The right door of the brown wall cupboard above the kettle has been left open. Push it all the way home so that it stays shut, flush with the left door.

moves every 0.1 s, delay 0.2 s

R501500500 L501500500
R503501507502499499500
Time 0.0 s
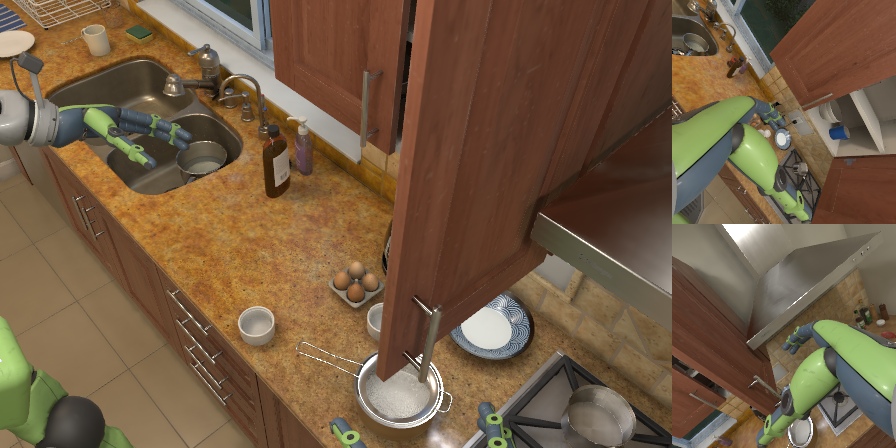C547 R523633320497538592600496505118t515472641i523610644m506610644e429678259 L443641426592531475491456410118t515527641i523390644m506390644e330686402

R507503517505496497500
R510505531509493494500
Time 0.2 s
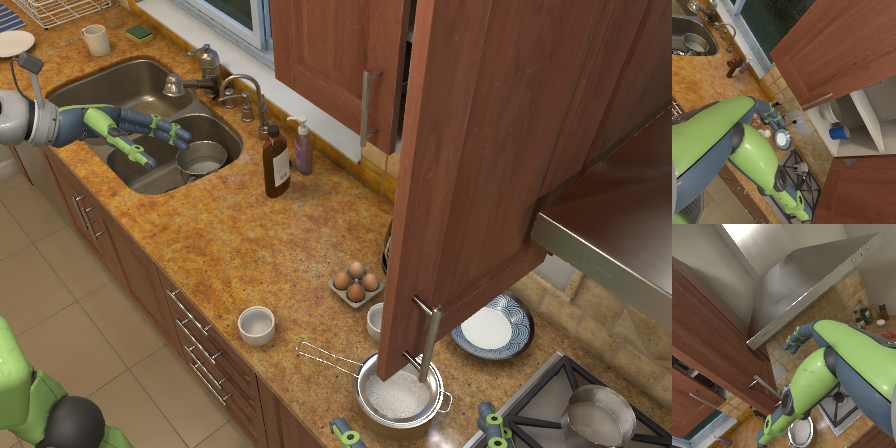C547 R523633321497538592600496505118t515472641i523610644m506610644e429678259 L443641426592531475491456410118t515527641i523390644m506390644e329686402

R511506542512491492500
R506508549514490490500
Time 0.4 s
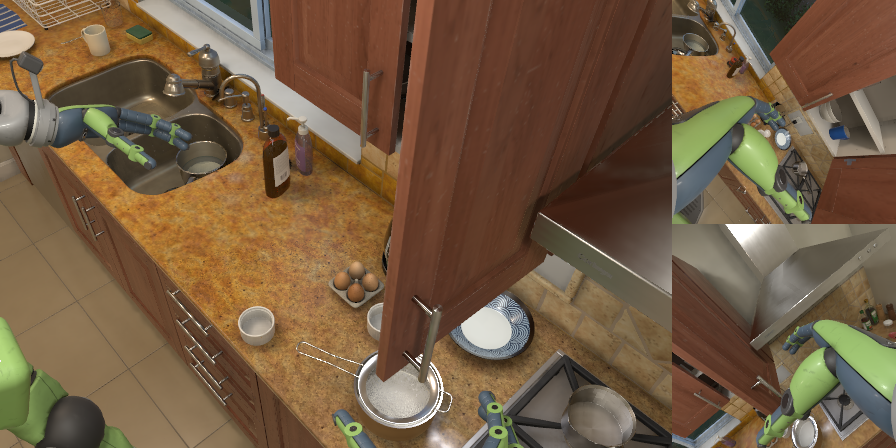C547 R524634326494534594599492509118t515472641i523610644m506610644e430679256 L443641426592531475491456411118t515527641i523390644m506390644e329686402

R499509553515490489500
R492509552515490489500
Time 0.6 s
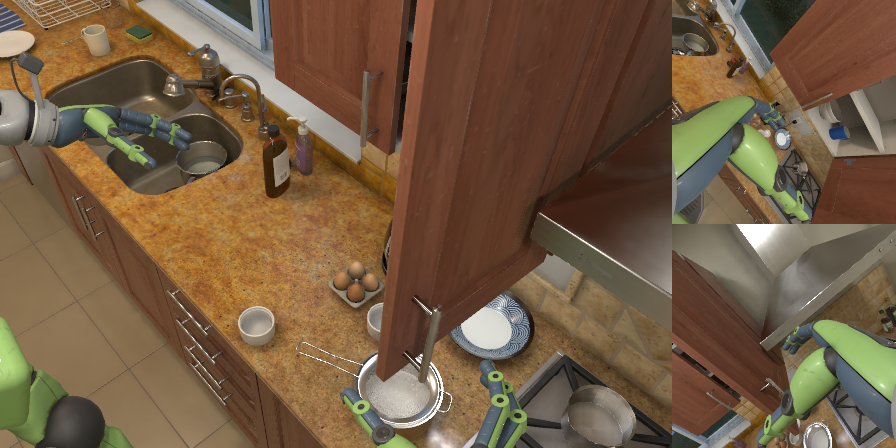C547 R526635335490526596598485515118t515472641i523610644m506610644e432680252 L444641426592531475491456411118t515527641i523390644m506390644e329686402

R487509551514490490500
R484509545513491492500
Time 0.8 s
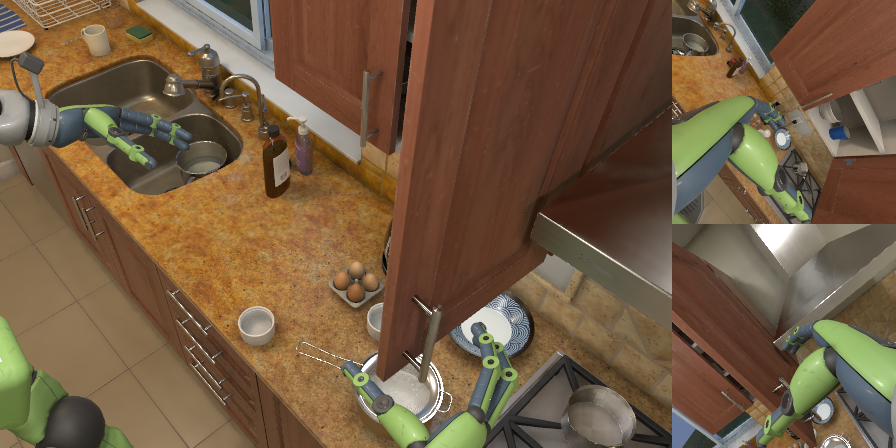C547 R524636345485518597595477519118t515472641i523610644m506610644e436681247 L444641426592531475491456411118t515527641i523390644m506390644e329686402

R483508538512492493500
R483506531509494495500e536507477
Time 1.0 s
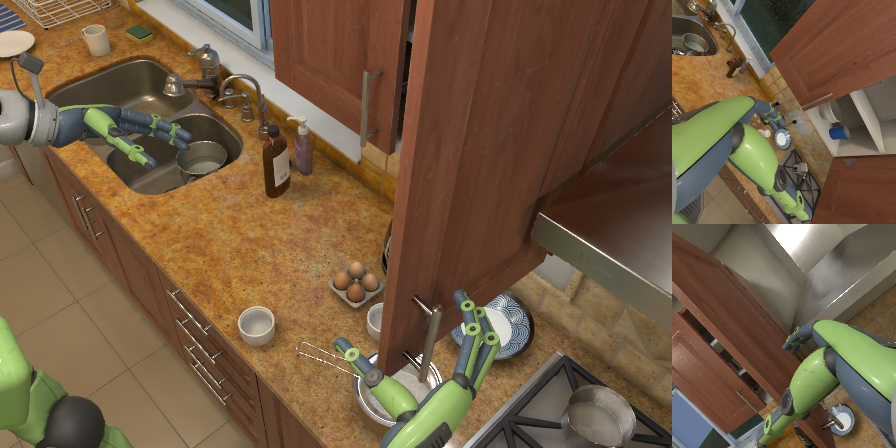C547 R520638356478509597592468524118t515472641i523610644m506610644e442683241 L444641426592531475491456411118t515527641i523390644m506390644e329686402

R483504525506497496500
R482502525504500498500
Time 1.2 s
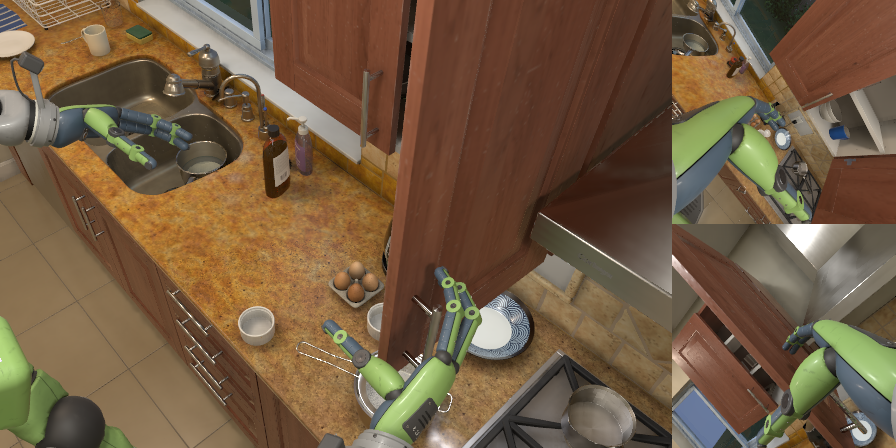C547 R517638360475505597590464525118t515472641i523610644m506610644e450684235 L444641426592531475491456411118t515527641i523390644m506390644e329686402

R478500528503502500500
R474500537502503501500
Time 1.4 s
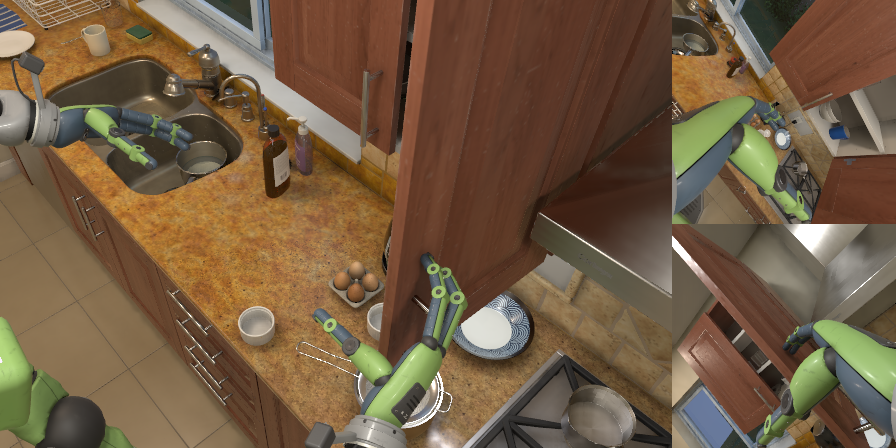C547 R514639364475503597589462524118t515472641i523611644m506610644e454685234 L444641426592531475491456411118t515527641i523390644m506390644e330686402

R472500545502504502500
R472500552503504502500
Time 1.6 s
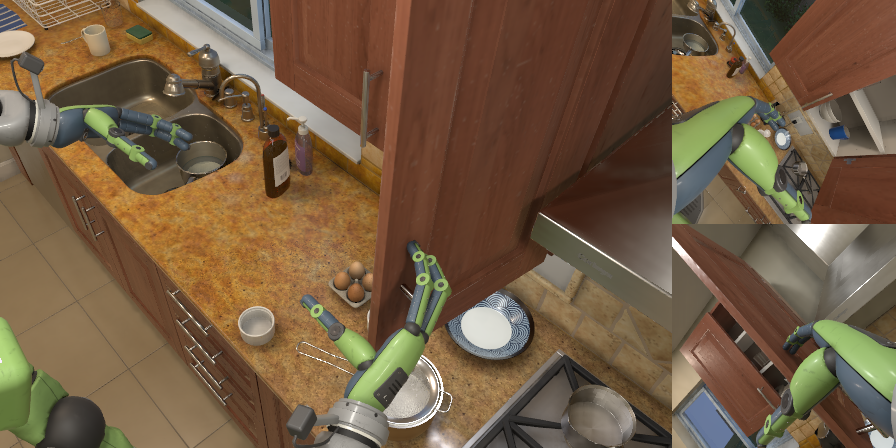C547 R510639370477501597590462522118t515472641i523611644m506610644e455684235 L444641426592531475491456410118t515527641i523390644m506390644e330686402

R474500555503505501500
R476500558504505501500
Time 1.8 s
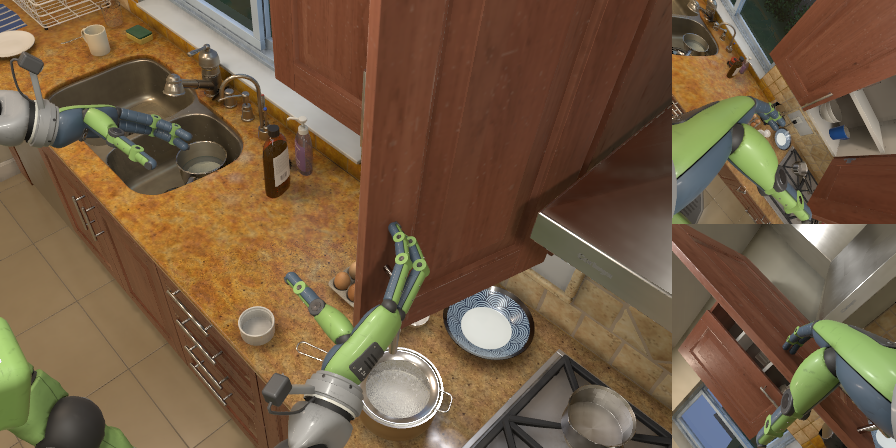C547 R503639383480499598591463518118t515472641i523611644m506611644e460681238 L443641426592531476491456410118t515527641i523390644m506390644e329686402

R480499559504506501500
R483499561504505502500
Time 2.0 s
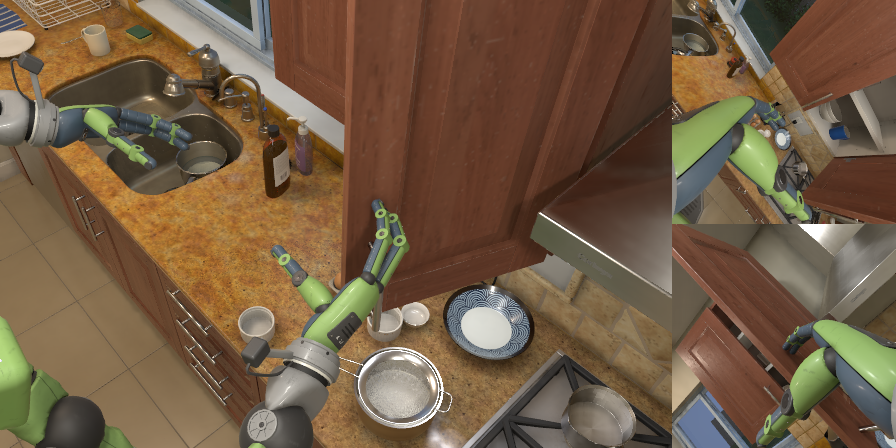C547 R499639393484497599592463514118t515472641i523611644m506611644e468678243 L444641426592531475491456410118t515527641i523390644m506390644e329686402

R488500562503505502500
R492500562503505502500
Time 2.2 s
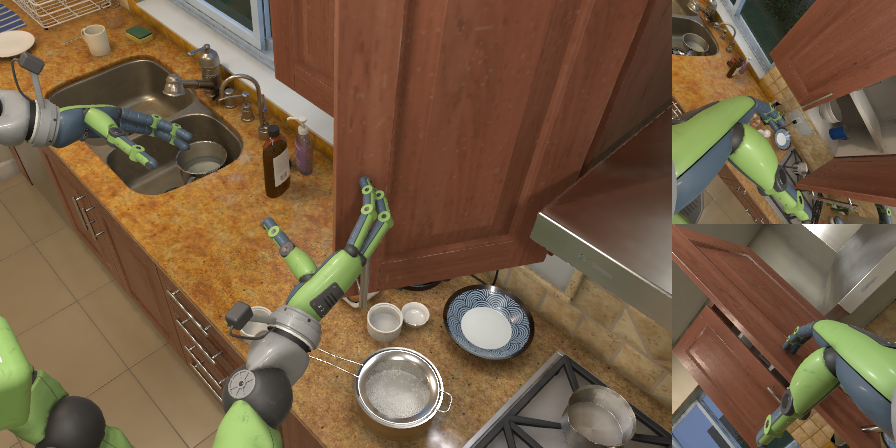C547 R497638402487495599593464510118t515472641i523611644m506611644e475674252 L444641426592531475491456410118t515527641i523390644m506390644e330686402

R497500562504505502500
R501499562504505502500
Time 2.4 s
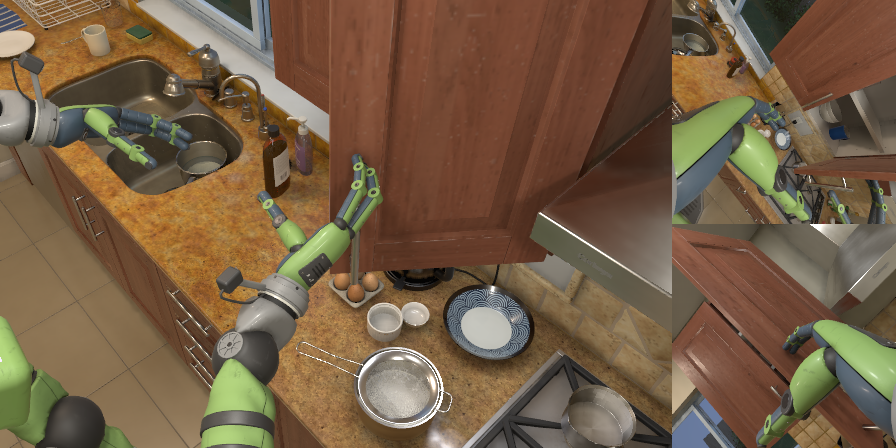C547 R495638413490494599593465507118t515472641i523611644m506611644e481671264 L444641426592531476491456410118t515527641i523390644m506390644e329686402

R505500562504505502500
R509499561504505501500 L500499499
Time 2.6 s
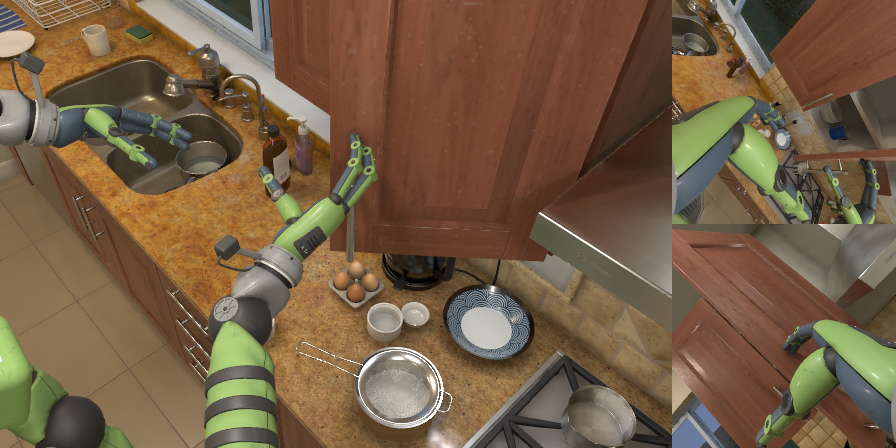C547 R495638425494491599594466503118t515472641i523611644m506611644e488669277 L444641426592531476491456411118t515527641i523390644m506390644e329686402

R513500560504506501500
R517499559504506501500
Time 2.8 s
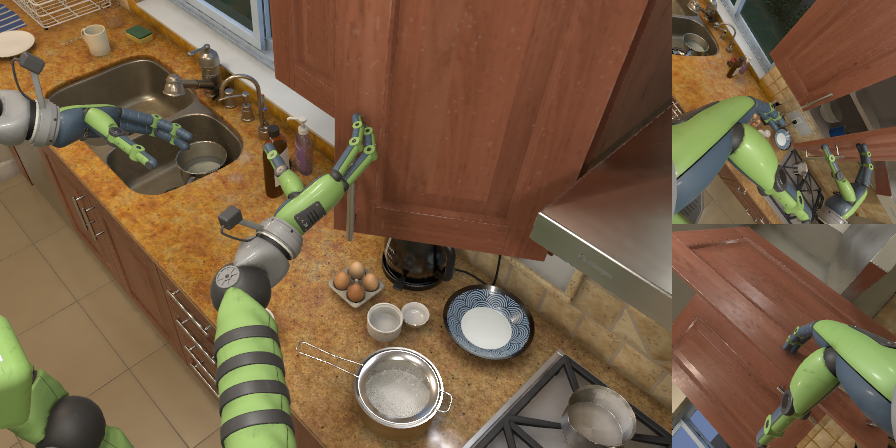C547 R497638437497489599594467499118t515472641i523611644m506611644e493670291 L444641427592531476491456411118t515527641i523390644m506390644e329686402

R520499557504506502500
R524499554504505502500
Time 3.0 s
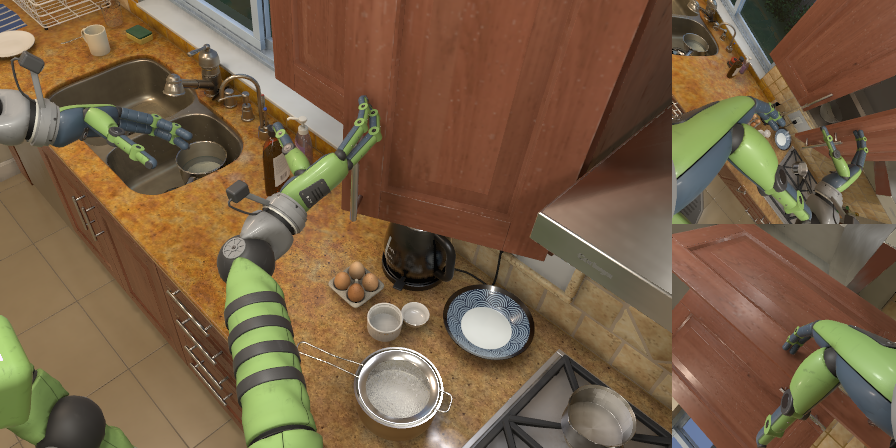C547 R500638448501487599595468495118t515472641i523611644m506611644e497672304 L444641427592531476491456411118t515527641i523390644m506390644e330686402

R527499550503505502500
R527499544503504501500
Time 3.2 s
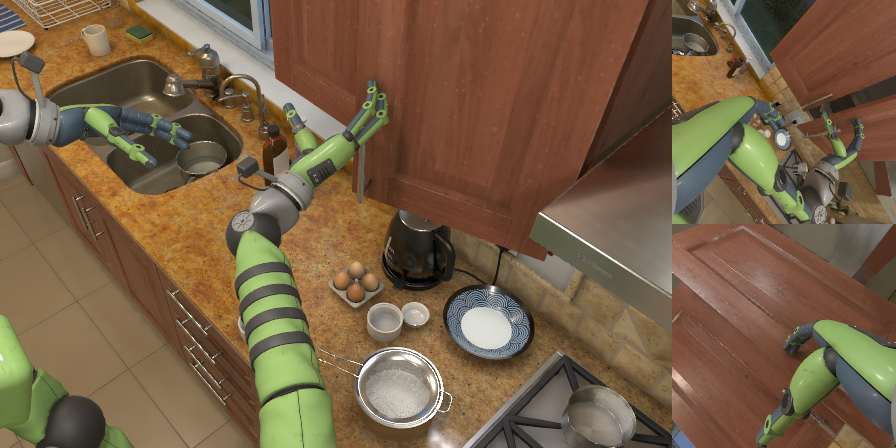C547 R504638459505485599595469490118t515472641i523611644m506611644e498675317 L444641427592531475491456411118t515527641i523390644m506390644e330686402

R526499537503504501500
R523499530503504501500
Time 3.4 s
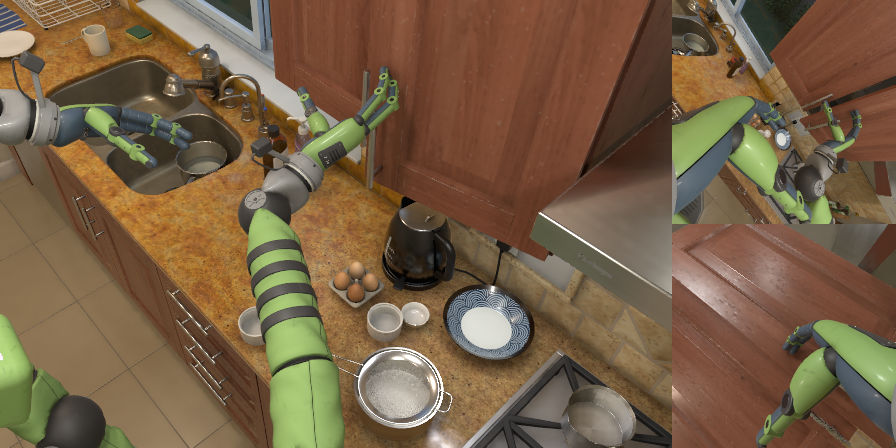C547 R511638470509484598595471487118t515472641i523611644m506611644e499679327 L444641427592531475491456411118t515527641i523390644m506390644e330686402

R521498523503503501500
R517498518502503500500
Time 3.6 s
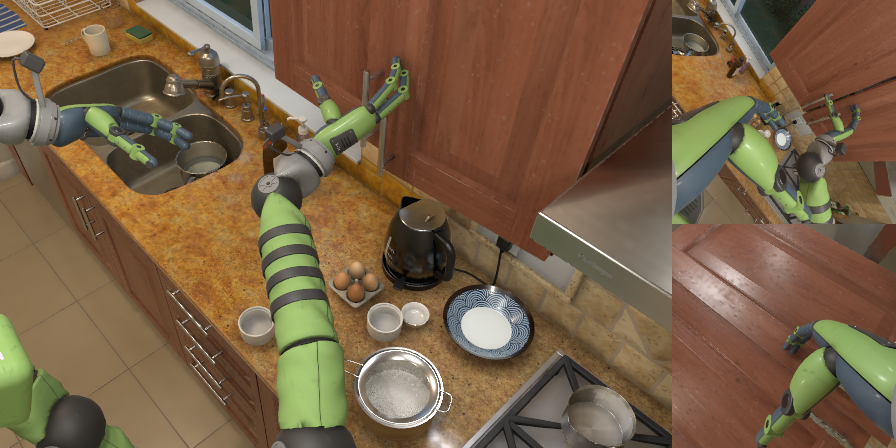C547 R514638475511483598595471485118t515472641i523611644m506611644e499682334 L444641427592531475491456411118t515527641i523390644m506390644e330686402

R514499513502502500500
R509499507
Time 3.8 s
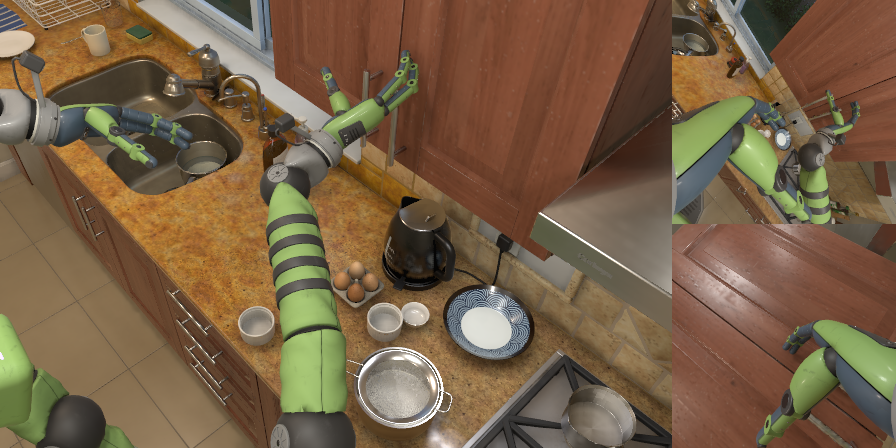C547 R518638479512481597594472483118t515472641i523611644m506611644e498685340 L444641427592531475491456411118t515527641i523390644m506390644e330686402

hold
Rm499506501
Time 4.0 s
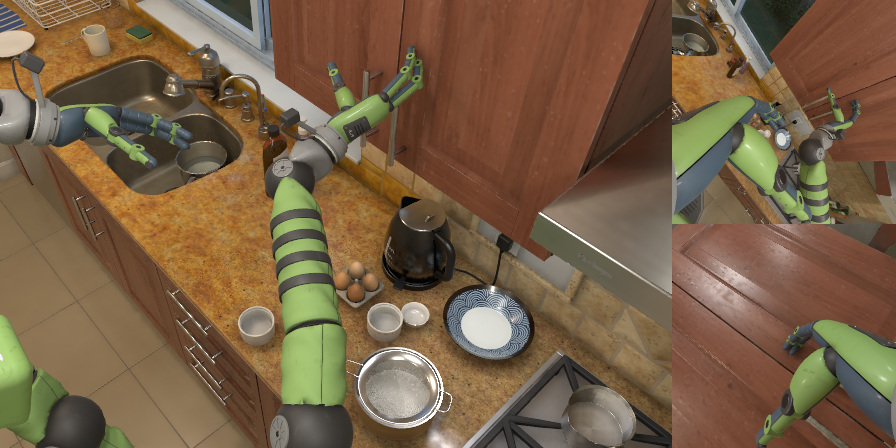C547 R519637480514480597594472480118t515472641i523611644m507605643e498686342 L443641426592531475491456411118t515527641i523390644m506390644e330686402

Rm499508501
Rm499509501
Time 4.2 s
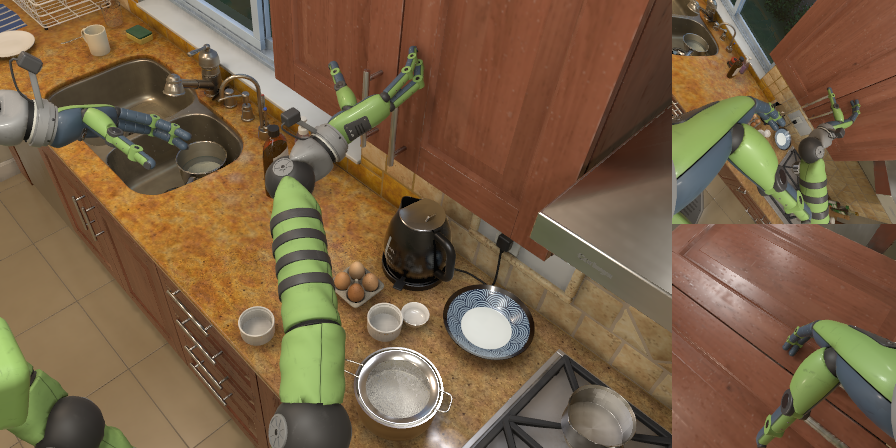C547 R519637480515480597594472480118t515472641i523611644m507605643e497686342 L443641426592531475491456411118t515527641i523390644m506390644e329686402

Rm499510501
R498501496m499511501
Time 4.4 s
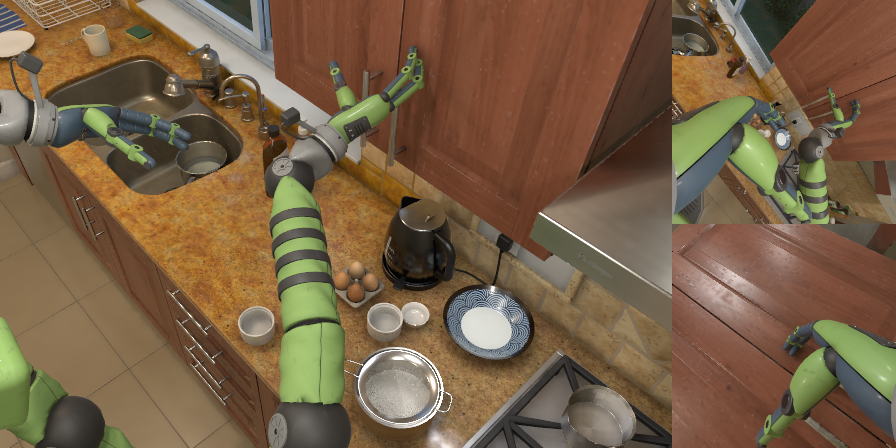C547 R519637480515480597594472480118t515472641i523611644m507605643e497686343 L443641426592531475491456411118t515527641i523390644m506390644e329686402

R488503486m499512501
R478505471
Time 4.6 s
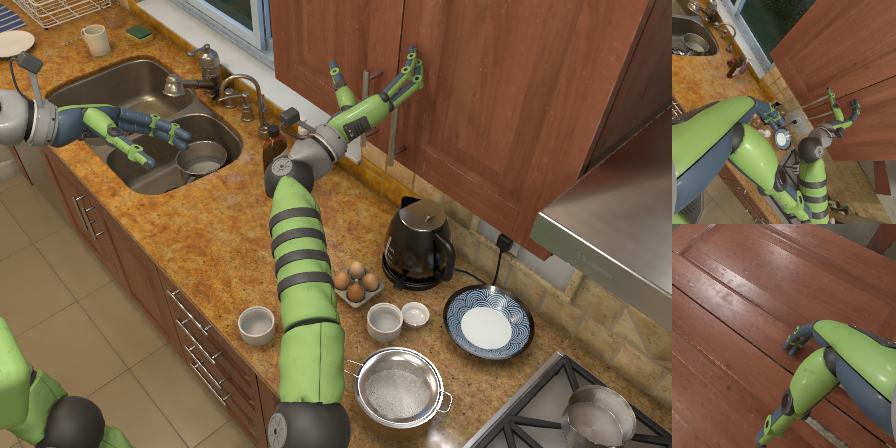C547 R518637480515480597594472480118t515472641i523611644m507607644e497686342 L443641426592531475491456411118t515527641i523390644m506390644e330686402

R468506456m499502500
R466507446m500495500
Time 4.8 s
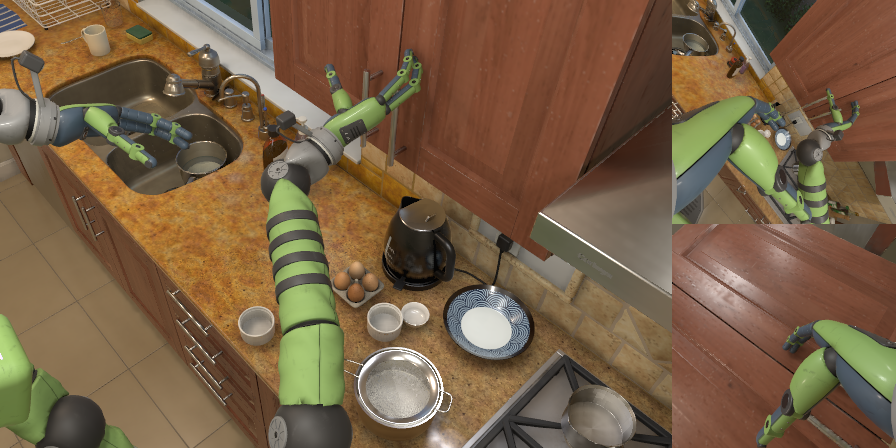C547 R515639476514480597594472481118t515472641i523611644m506617644e498683337 L444641427592531475491456411118t515527641i523390644m506390644e330686402

R468510444m500494500
R476512450
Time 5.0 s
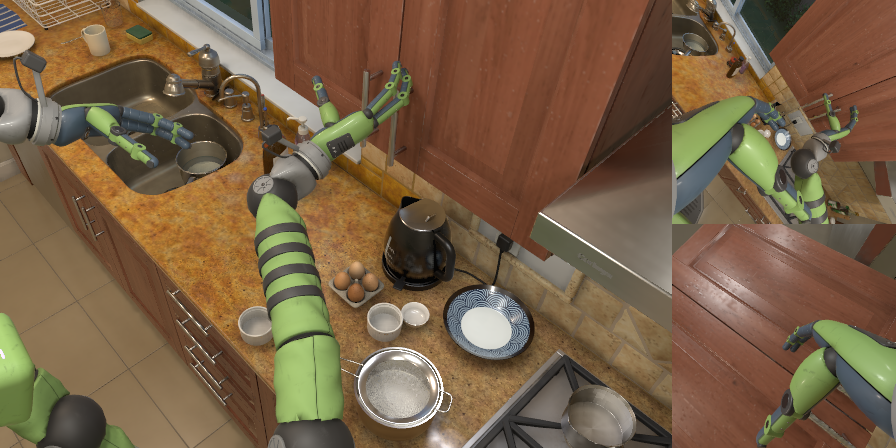C547 R509640467514480597594472481118t515472641i523611644m505615644e498679328 L444641427592531475491456411118t515527641i523390644m506390644e330686402

R482511457
R490507470
